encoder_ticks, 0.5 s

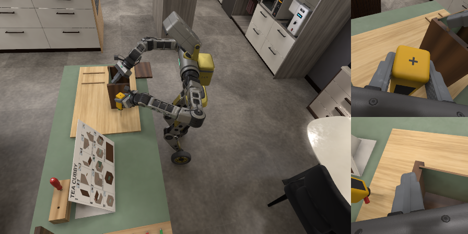R joints 93 -9 -72 72 -127 74 47, 530 194 1124, 61 41 -68, 55 -84 0, 0. L joints 23 96 -16 114 -62 34 -23, 480 322 1112, 72 -51 -47, -58 -82 0, 42. Torso joints 403. Base. Camera 289 1198 2019, -11 -63 -77, -99 5 11
3106,1948,1230,2865,605,2895,2580,0,2309,3136,1865,3344,1341,2440,1785,42,403,0,0,2048

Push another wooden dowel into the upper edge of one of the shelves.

3150,1954,1264,2849,660,2943,2550,0,2308,3135,1871,3344,1337,2443,1790,32,402,0,0,2048
